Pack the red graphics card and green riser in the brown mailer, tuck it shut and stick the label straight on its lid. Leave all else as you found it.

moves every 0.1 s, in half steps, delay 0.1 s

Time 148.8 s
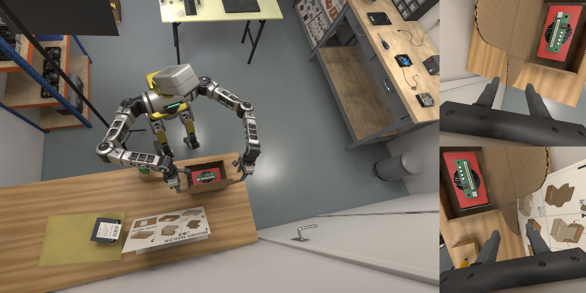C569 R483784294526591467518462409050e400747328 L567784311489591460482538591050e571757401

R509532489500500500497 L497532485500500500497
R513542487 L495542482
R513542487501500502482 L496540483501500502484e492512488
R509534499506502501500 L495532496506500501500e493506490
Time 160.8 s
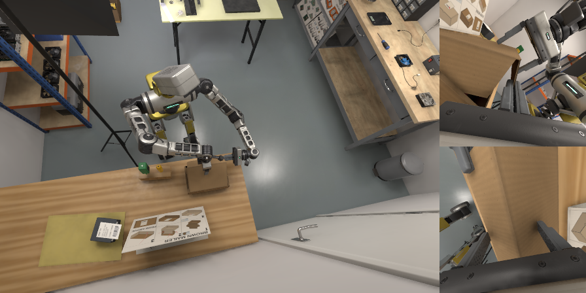C569 R519807329501599490520490402091e446740338 L542808342402500481486434574002e568809419

R519504504
hold
hold
L498498501497500499512
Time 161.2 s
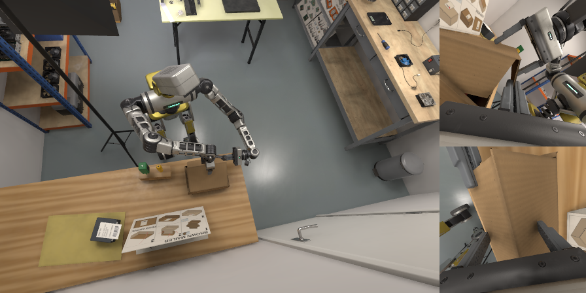C569 R523808330502599489519489402091e450742340 L542808342402500481486434574002e568809419

L502498503
R500502500 L523500506
L545502506503498501496
L555506492513494498500
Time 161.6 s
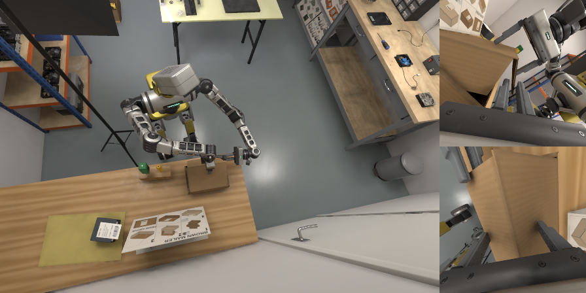C569 R523808330502599490519489402091e450742340 L546807343402500481485435574014e568808419

L553514474527490497497
L538522453540486495500
L522528439547484495495
L509530441544484494500
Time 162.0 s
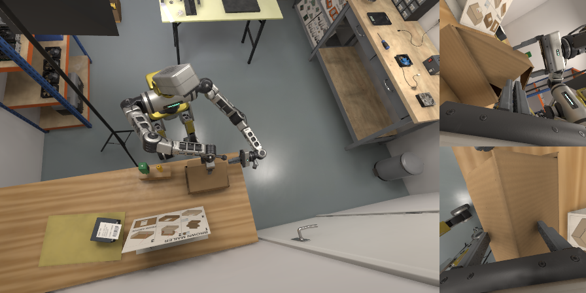C569 R523808330502599490519489402092e450742340 L555811336404508473478420556000e569802412

L501534451537486494500
L493534471521492495500
L487532487506496498500
L491530497
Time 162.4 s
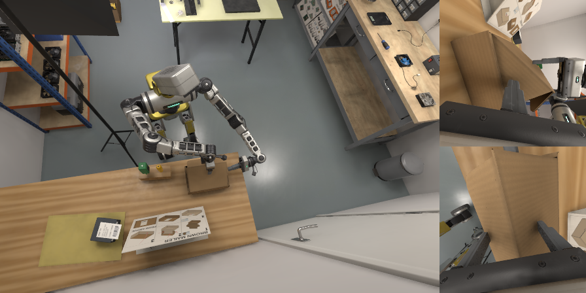C569 R523808330502599490519490402091e450742340 L555818328407518469472411535000e566797403

L497524499
L500514500
hold
hold
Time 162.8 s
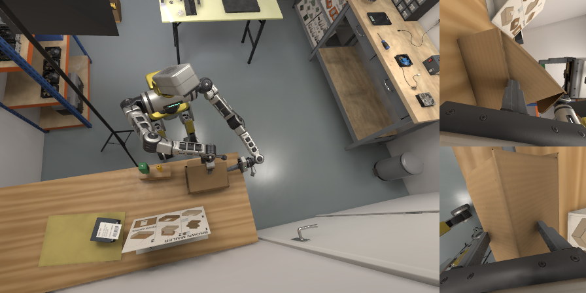C569 R523808330502599490519490402091e450742340 L554822328407517468472411535000e564798403

L499492498
L499484498
L496484498
L494496499
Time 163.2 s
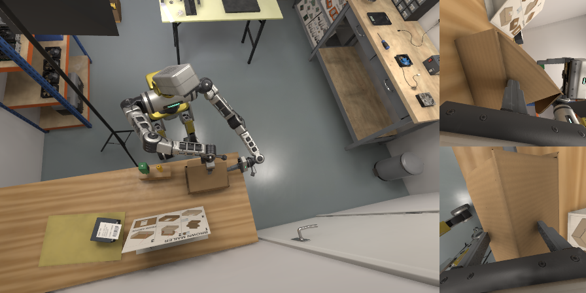C569 R523808330502599490519490402091e450742340 L554820327407518468471411535000e565798404

L497512499
L499520498
L499518498
hold
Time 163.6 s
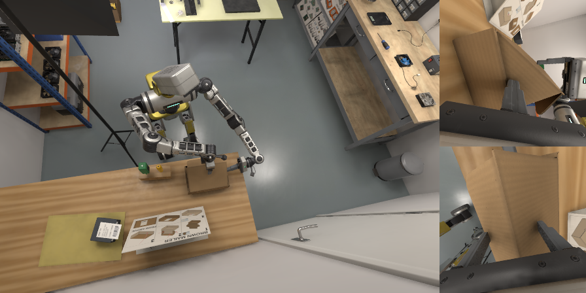C569 R523808330502599490519489402091e450742340 L553820327407516468472411536000e565799403

hold
hold
R504508488486502497490
R507512481472502495490 L497514499
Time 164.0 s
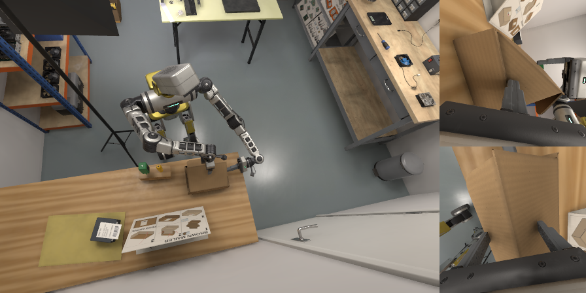C569 R523808330502599488519488403091e450742340 L553821327407516468473411536000e564799403

R506512484467500494478
R505514489464500493477
R502518499467500494500
R501522504469500494497e517478525
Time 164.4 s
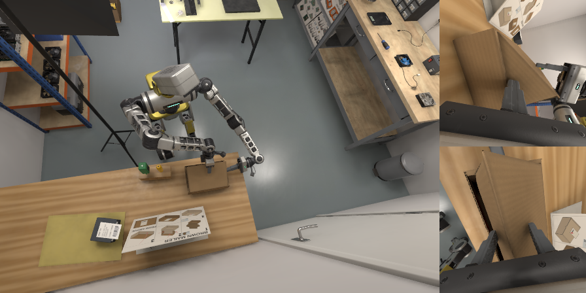C569 R523811328507593463517463409060e451738342 L553821327407516468472411536000e564799403

R500528507476500497500
R500528510483500497500e517504510
R500518507e507510500
R499508503
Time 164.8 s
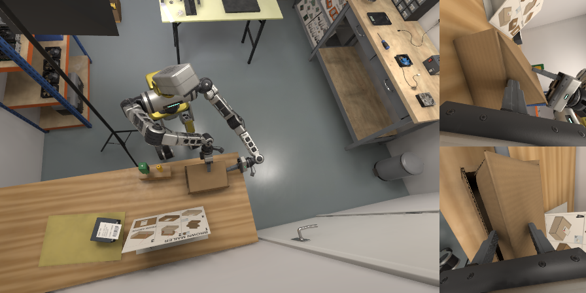C569 R523815329510585449516448416059e454735346 L553821327407516468472411536000e564799403

R500504500501500502500
hold
R501504502503500501500
R499508506517500503500
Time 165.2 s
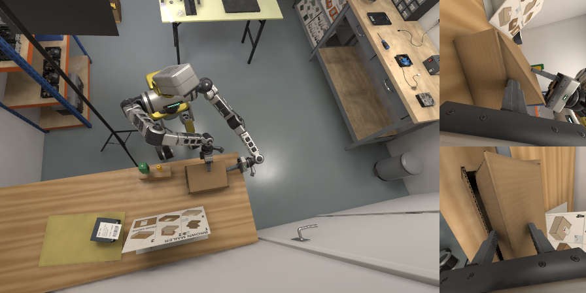C569 R523816330510585448516447416059e455736346 L553821327407516468472411536000e565799403

R500512510528500505512
R498516511522500504500
R497520514508500502519
R497524514499500498500
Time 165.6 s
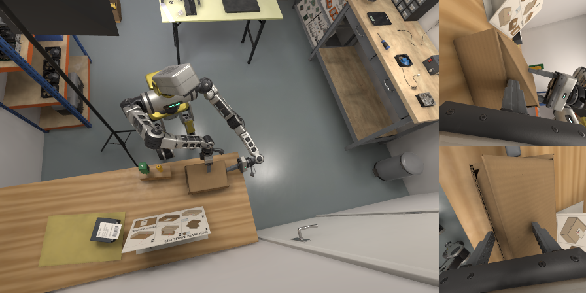C569 R523818332507592461517460410078e453739343 L553821327407516468472411536000e565799403

R497532514494500499500
R498538511496500501500
R500536507
R499532503500500500500e504526492
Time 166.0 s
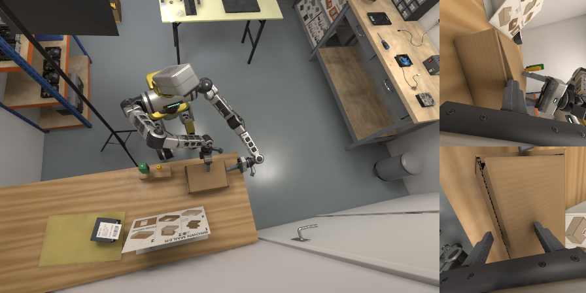C569 R522825334508590457516456412078e455741344 L553821327407516468472411536000e565799403

R500526500e500526490
R500516500e500518493
hold
hold
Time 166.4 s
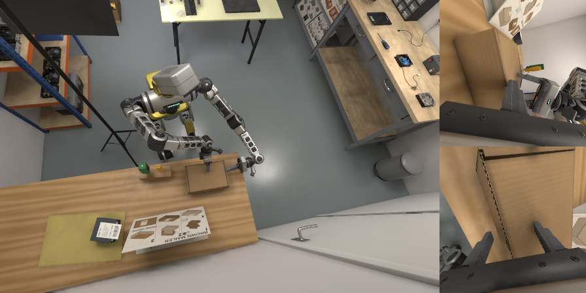C569 R522828334508589456516455412078e456745343 L553821327407516468472411536000e565799403

hold
R498480511
R495452521 L500510500
R486426519500504500500 L503492501
R473416513497508499500e471442507 L507470500
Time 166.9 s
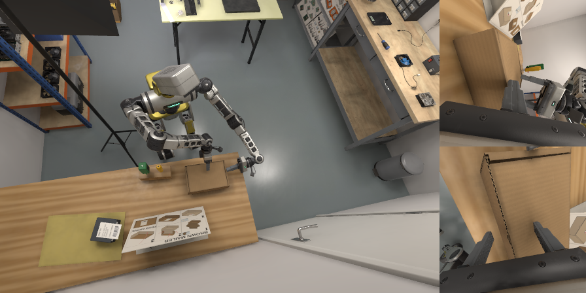C569 R522823337508590457516456412078e455742343 L553821327407516468472411536000e565799403

R448422484494520499500e457442500 L511448498506498494500
R423440451492532498497e443452490 L507442493514494488500e526478521
R412458427489536498500e437464485 L498458482524486482500e528478524
R412470417487536499500e438476484 L489478473532480476500
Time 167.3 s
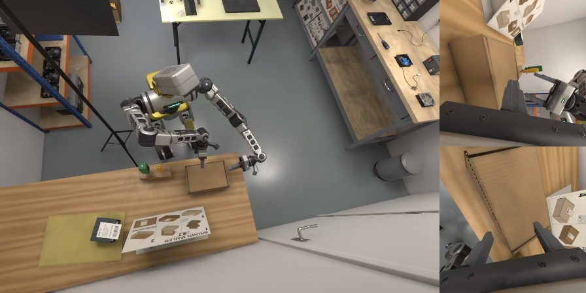C569 R511807333503588452503452412075e445731343 L555811327408523467467410530000e568796407

R415478413487536499500e441484484 L484490470537478473500
R415486413487536499496e447490485 L480496467539480471500
R415490413487536499500e449494486 L478502467539480471500
R415492413487536499500e452500486 L475508466537480473500
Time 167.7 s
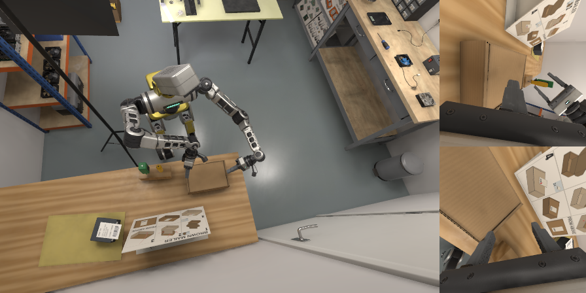C569 R491802315490583445479444420071e431727339 L552808320421550464447415499000e572790408

R415494413487536499500e452510482 L475510471534480475500
R414494416487534499497e447524475 L477508477530484477500
R411496418487534499500e444538470 L487506485517490486500
R411500418487534499500e447540475
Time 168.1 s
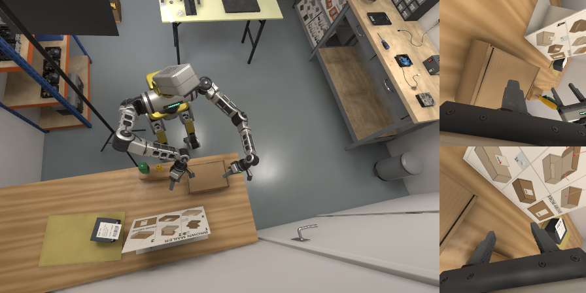C569 R473800296476578442458438434068e420729335 L546810314438572470434431470000e569783400

R410502421487536499500e451542478
R409502422486536500500
R407504423486534500500e461538485
R408508425486532500497e465540487
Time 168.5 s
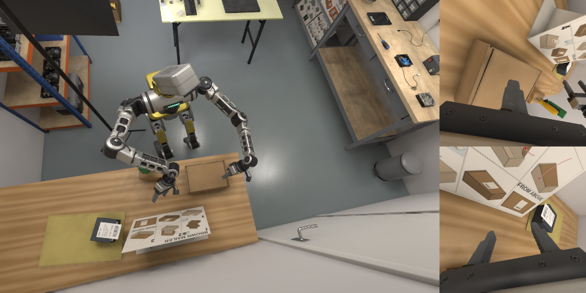C569 R452800278460573444442433454068e409737330 L546810313440574471433433468000e569782399

R406514426486534500500
R408516427484534498500e481542489
R410520428484532498500
R410524428486532500500
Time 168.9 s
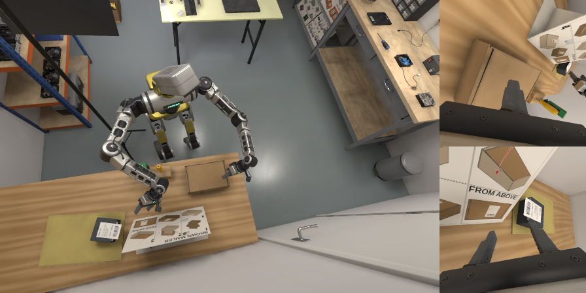C569 R432803261447567449433430478065e403746327 L546810313440574471433433468000e569783400

R416526429486530500500
R423528436487526499500
R439524449489520498500
R461518464492514498500
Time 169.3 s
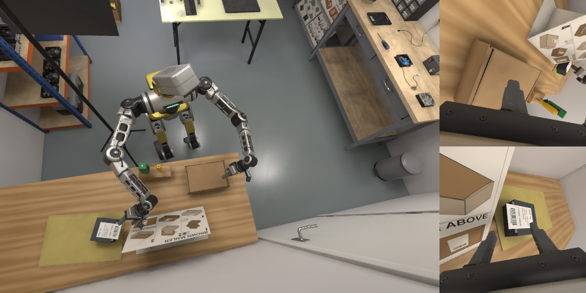C569 R412809246436563456430429501065e405756325 L546810313440574471433433468000e569783399

R484508480
R498502494
hold
hold
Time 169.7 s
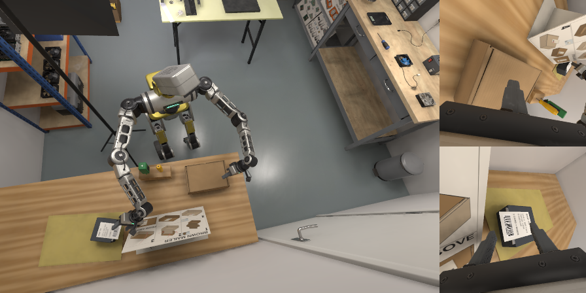C569 R406811241433561458430429509065e407760324 L546810313440574471433433468000e569783399

R491512494492492503500
R480524492485486503500
R474528491486486500500
R476526490490490500500
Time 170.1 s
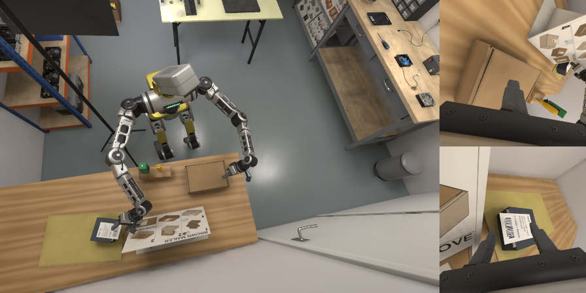C569 R404814240435558451430429509065e403761325 L546810313439574471433433468000e569783399

R478524488496494501500
R481520489 L500500500
R488512493
hold
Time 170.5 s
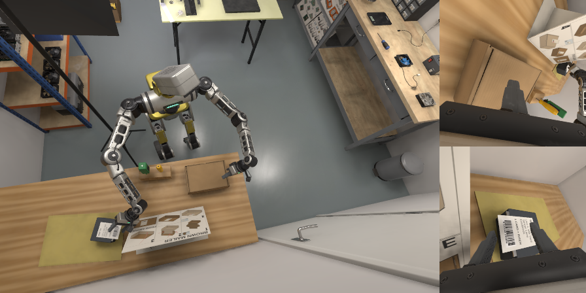C569 R399819238437556445430429508065e398763325 L546810313439574471433433468000e569783399

hold
R500500500500500500460
R500500500500500500460
R500500500500500500460
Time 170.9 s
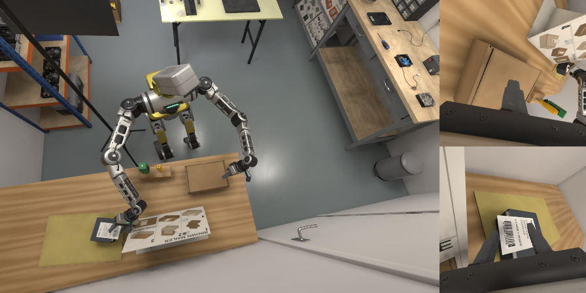C569 R399819237438556445430429508040e398763325 L546810313440574471433433468000e569783399

R491502501501502502475
hold
R487510502
R489512502
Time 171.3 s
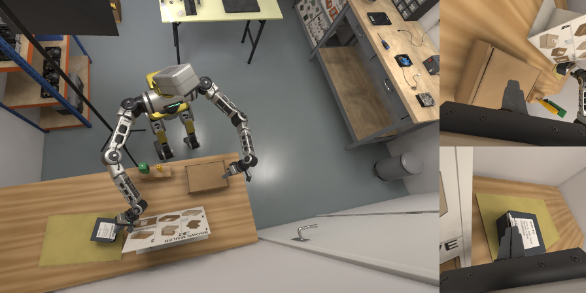C569 R400818237438555445430429508000e399763325 L546810313439574471433433468000e569783400

R491512501
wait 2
R494490502
R496468501
R498448501
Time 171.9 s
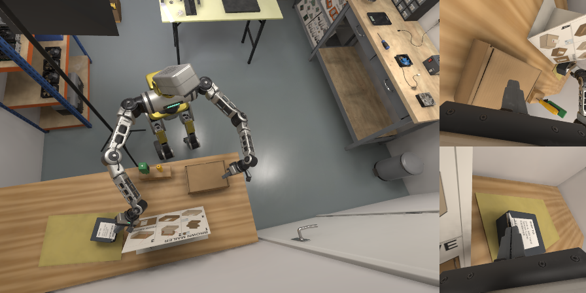C569 R400817237437555445430429508000e399762325 L546810313439574471433433468000e569783400

R506442501
R507430500
R509420503500498500500
R530418519500488500500
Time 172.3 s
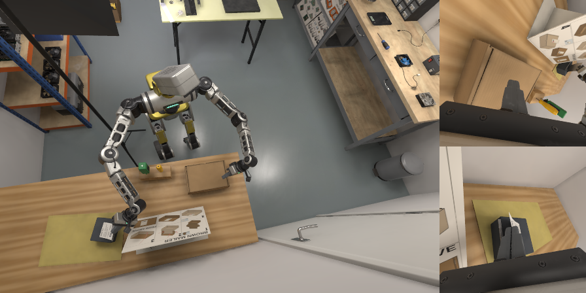C569 R401804237437556445430429508000e397757326 L546810313439574471433433468000e569783399

R555426535500478500500
R578442548500468500500e466456521
R592460554500460500500e469466518
R598474557500456500500e475472517
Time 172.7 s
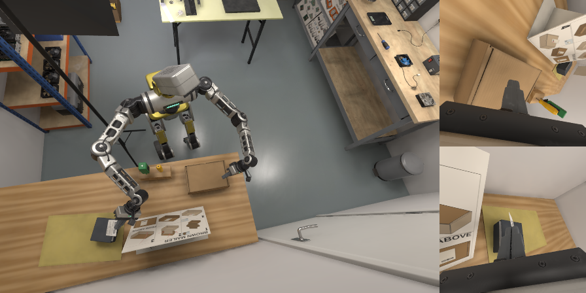C569 R412788244447556436429429497000e390747330 L546810313439574471433433468000e569783399

R604484558500456500500
R607492558500456500500
R608496560502454499500
R606500561502454499500e508488502
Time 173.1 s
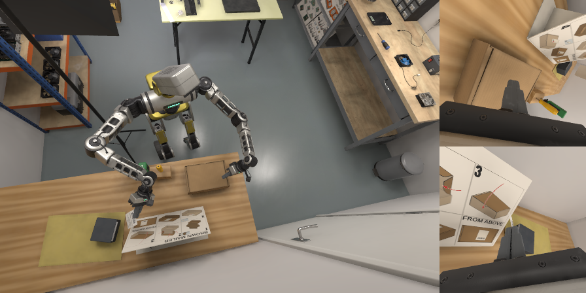C569 R434784257471555422435429474000e387743332 L546810313439574471433433468000e569783399

R606504561500456500500e514486500
R606508564500456500500e517494496
R605510567500454500500e518498495
R604512568502454499500e523496494
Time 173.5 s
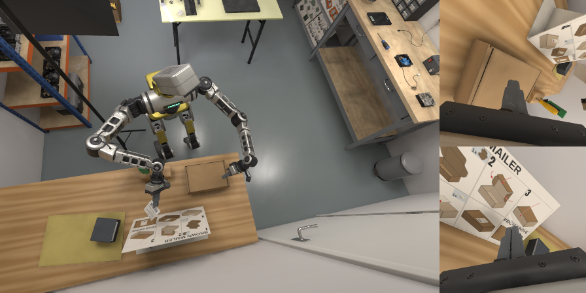C569 R458784271499555417447429454000e389741332 L546810313439574471433433468000e569783399

R603514570502456499500e529498493
R601514572500456500500e533500492
R600516573500454500500e533502492
R598518574500454500500e538502491
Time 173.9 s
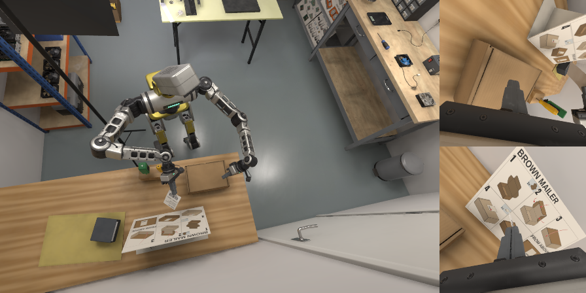C569 R480787286527556421466429438000e395740331 L546810313440574471433433468000e569783400

R596520575500456500500e542506491
R596522578502456499500e545508491
R593524577502454499500e549510494
R589526575500456500500
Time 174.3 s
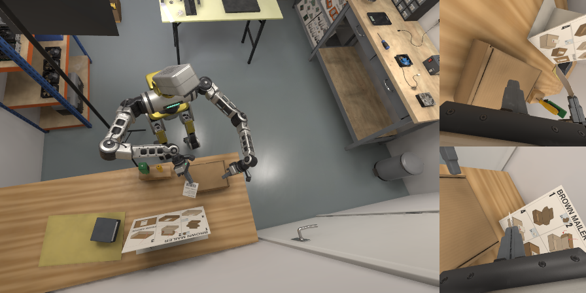C569 R502791303551556435489429430000e405741329 L546810313440574471433433468000e569783399

R582528568500460500500
R565524553500468500500
R543518539500478500500
R521508520501488497500
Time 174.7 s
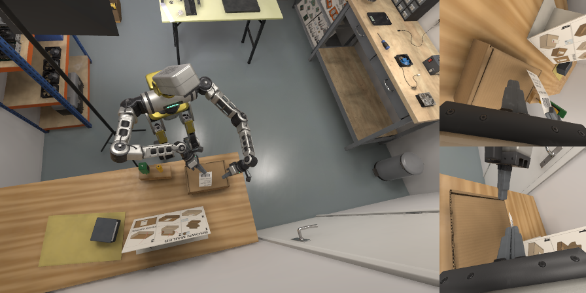C569 R520797318568556453510429430000e415745327 L546810313440574471433433468000e569783399

R506502506
hold
hold
R499518506
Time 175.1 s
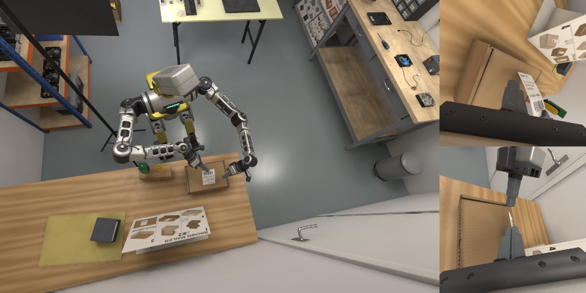C569 R522798321571555457513429430000e417746327 L546810313440574471433433468000e569783399

R498536511 L497500499
R496542519e512518497 L481506496
R493538526e513516498 L459512494
R495538528e508528494 L438516491
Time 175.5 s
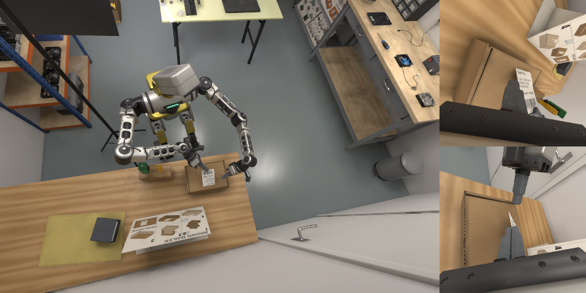C569 R522804323571556457513429430000e418750326 L544811313439574471433433468000e568783399

R496542522 L426518487
R497542514 L423522487
R498540508 L432524488
R499524506 L454530492
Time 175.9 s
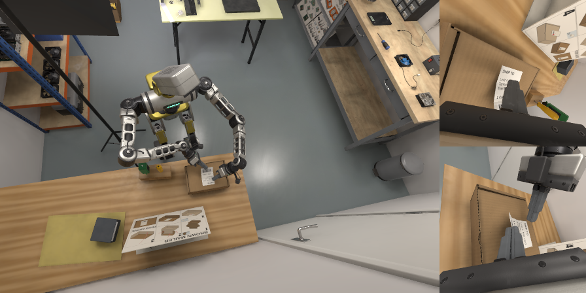C569 R521813328571555457513429430000e420757325 L529815310440574471433433468000e565787397

L478532496
L494530499
L500524500
L500512500
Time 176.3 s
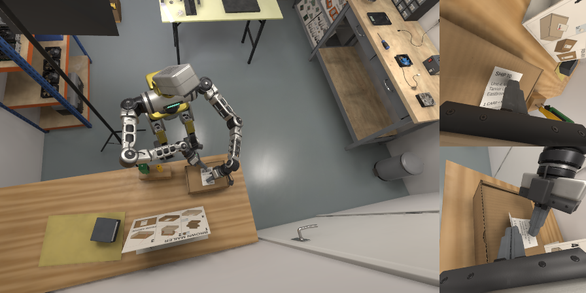C569 R521816329571555457513429430000e421759325 L523821309440574471433433468000e563791396

L500510500502500499500
hold
hold
R500498500501500502512
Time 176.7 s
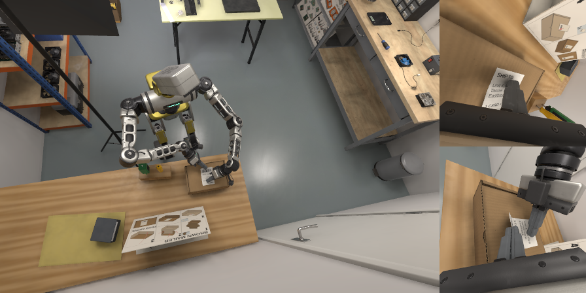C569 R521816329571555456513429430000e421759325 L523822309439574470433433468000e563791397

R499494503
R496490519500500500500
R489486537500500500508
R465478538504500507500
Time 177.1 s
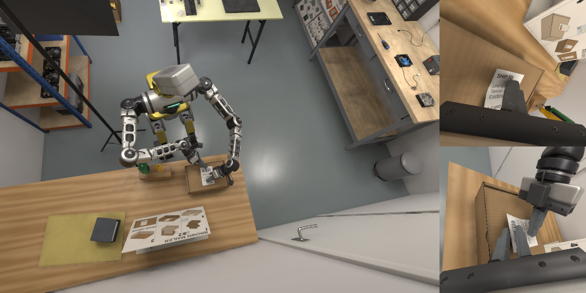C569 R520815332571556457513429430020e421758325 L523822309439574471433433468000e563791397

R441472523509500513512e460446505 L500508500
R420466510512500521500 L500496500
R406462503514500524512 L499486503
R402460501517500525500 L496482515
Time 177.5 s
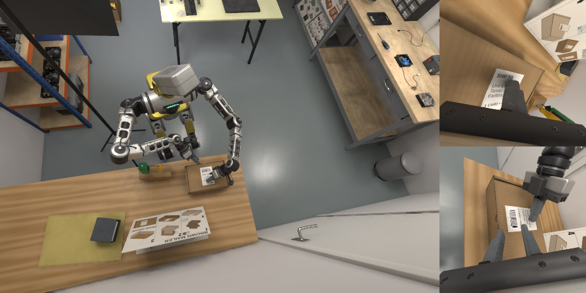C569 R506808336563567461521436426044e413748326 L523821309440574471433433468000e563791396

R405462502516500523506 L496486529
R423468504512500521500 L496498537
R445476504508500516500 L494508533e522504529
R471488500506500508500 L496518522
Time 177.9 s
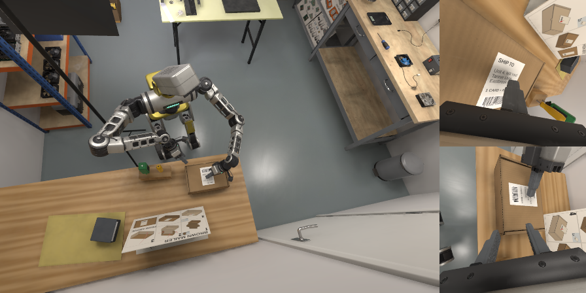C569 R487800337552579468530448420050e394738332 L521819316440574471433433468000e566792401

L498522511
L499516503
R500500500 L501506502
L501494502
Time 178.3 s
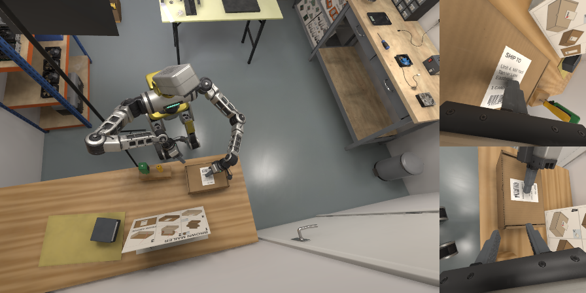C569 R485799337550581469531450419050e390737334 L521822318440574470433433468000e568793404

L501484504
L497482517
L494488531
L491498537
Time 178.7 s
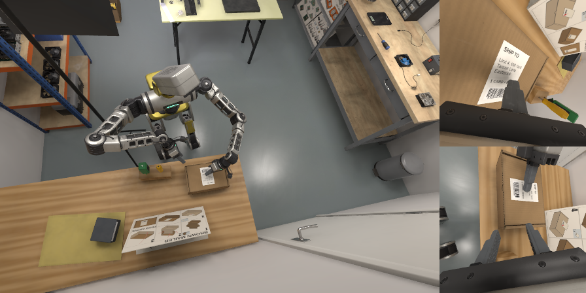C569 R485799337550581469531450419050e390737334 L521819320440574471433433468000e569792405

L493506536
L497518524
L498524511
L499516503
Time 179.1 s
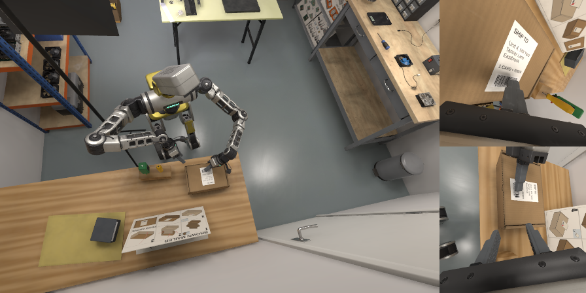C569 R485799337550581469531450419050e390736334 L519822327440574471433433468000e572794411

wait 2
L500508500
L500512500
hold
L500508500
L500496500
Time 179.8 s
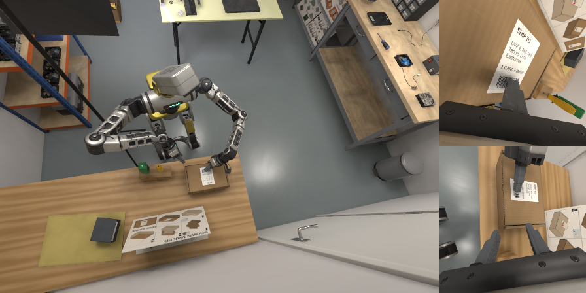C569 R485799337550581469531450419050e390736334 L519822327439574470433432468000e572795411

L501482497
L502478484
L506486469
L508500461
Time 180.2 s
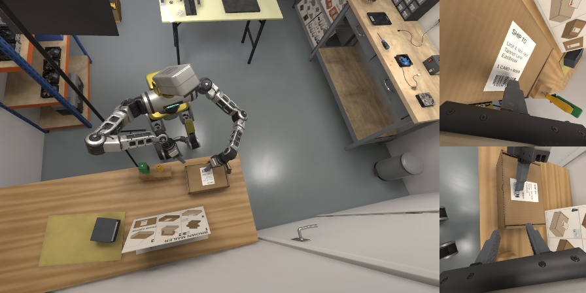C569 R485799337550581469531450419050e390737334 L520820325440574471433433468000e572793409

L507510464
L503518476
L502524489
L502518496
